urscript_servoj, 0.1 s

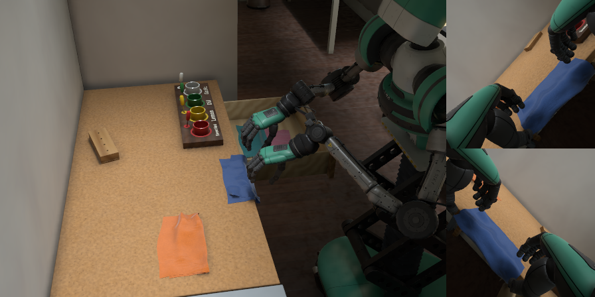R joints 24 36 -36 129 7 -72 36, 492 -100 856, 29 0 -96, 93 25 28, 40, tips 15 19 124, 21 75 125, 4 74 125, -13 75 121, -28 76 109. L joints 32 31 -44 124 4 -76 40, 503 64 856, 28 1 -96, -93 24 -27, 40, tips 15 -20 124, 21 -75 126, 4 -74 125, -13 -75 122, -28 -77 109. Torso joints 221. Base. Camera 759 1230 1763, -10 -82 -56, -99 13 -1
servoj([0.4209, 0.6301, -0.6342, 2.2452, 0.1149, -1.2571, 0.6322]) # right
rq_move(148) # right
set_thumb([0.015, 0.019, 0.124]) # right
set_index([0.021, 0.075, 0.125]) # right
set_middle([0.004, 0.074, 0.125]) # right
set_ring([-0.013, 0.075, 0.121]) # right
set_little([-0.028, 0.076, 0.109]) # right
servoj([0.5598, 0.5495, -0.7717, 2.1584, 0.0763, -1.3183, 0.6929]) # left
rq_move(149) # left
set_thumb([0.015, -0.020, 0.124]) # left
set_index([0.021, -0.075, 0.126]) # left
set_middle([0.004, -0.074, 0.125]) # left
set_ring([-0.013, -0.075, 0.122]) # left
set_little([-0.028, -0.077, 0.109]) # left
set_torso([0.221])
set_base([0.000, 0.000, 0.0000])

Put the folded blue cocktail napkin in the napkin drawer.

servoj([0.5353, 0.5930, -0.6244, 2.1599, 0.2773, -1.3556, 0.5704]) # right
set_little([-0.027, 0.076, 0.110]) # right
servoj([0.6453, 0.5008, -0.7411, 2.0816, 0.2229, -1.4142, 0.6307]) # left
set_thumb([0.015, -0.019, 0.125]) # left
set_index([0.021, -0.075, 0.125]) # left
set_little([-0.027, -0.076, 0.109]) # left
set_base([0.000, 0.000, 0.0002])
